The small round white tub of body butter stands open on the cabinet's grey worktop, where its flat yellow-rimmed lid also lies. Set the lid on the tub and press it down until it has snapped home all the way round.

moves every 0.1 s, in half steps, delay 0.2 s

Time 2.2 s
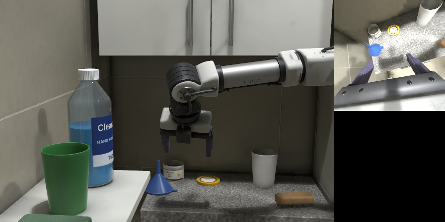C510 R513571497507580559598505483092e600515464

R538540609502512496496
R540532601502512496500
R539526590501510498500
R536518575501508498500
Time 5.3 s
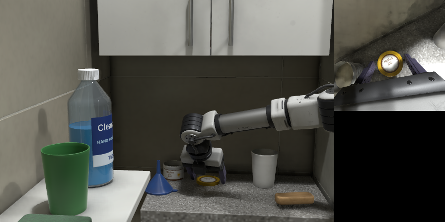C510 R530606544522579557593500464082e594538467

hold
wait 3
R497486501
R492468503
R485450503
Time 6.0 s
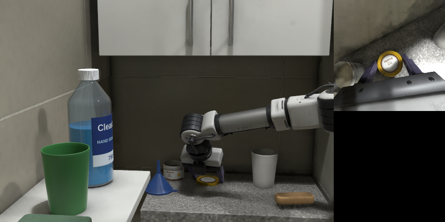C510 R530606544522579557593500464070e594538467

R479442505
R471446508500492500500
R463456510500484500500
R461474511502474501500
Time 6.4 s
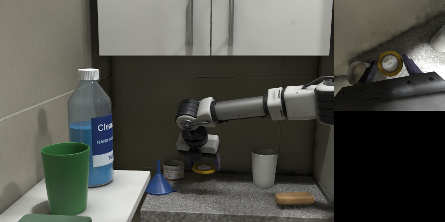C510 R527595545522579557593500464070e592534467

R462486512502470501500
R465496511502468501500
R466498510500472500500
R472502506500476500500
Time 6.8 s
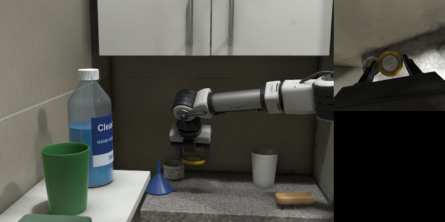C510 R519590547511579561599500483070e590531467

R479502505502482501500
R487502504502488501500
R492502503500492500500
R496502500
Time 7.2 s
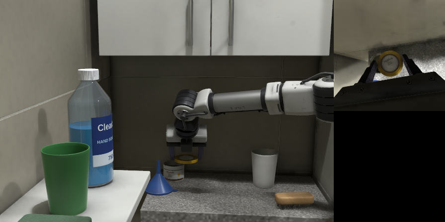C510 R514590548501579562600500498070e591532467

hold
hold
R492502503
R484502505
R475504505
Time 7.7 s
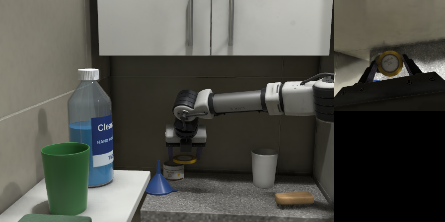C510 R512591548499579562600500501070e591532467

R474504507
R474504507
R478504507
R484504505
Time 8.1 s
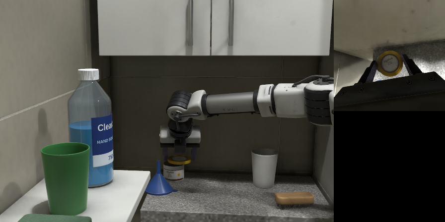C510 R508592549499579562600500501070e585534466

R492506503
R497508501
R499510502
R500510500
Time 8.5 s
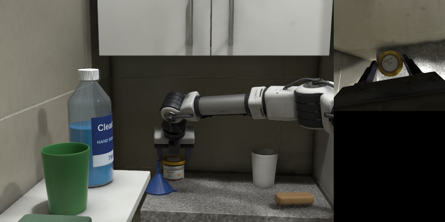C510 R504593550499579562600500501070e580535465

R500512500
R500512500
R500510500
R500516500
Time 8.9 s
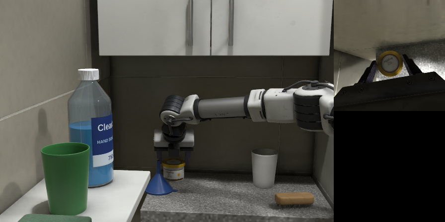C510 R504595550499579562600500501070e580536465

R500520500497500501500
R500524500
R500526500
R500528500
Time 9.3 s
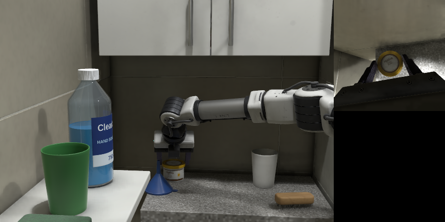C510 R504595550499578562600500501070e580537465

hold
R500518500
R500508500
R500500500
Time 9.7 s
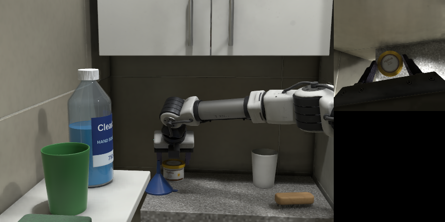C510 R504595550499578563600500501070e580537465

R500492500
R500490500
hold
hold
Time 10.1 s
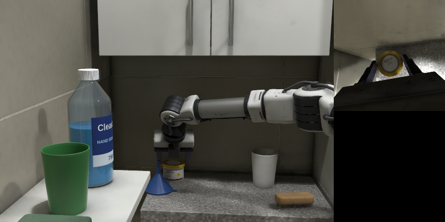C510 R504595550499579561600500501070e580536465

hold
R500504500
R500508500500500500514
R500508500
R500502500
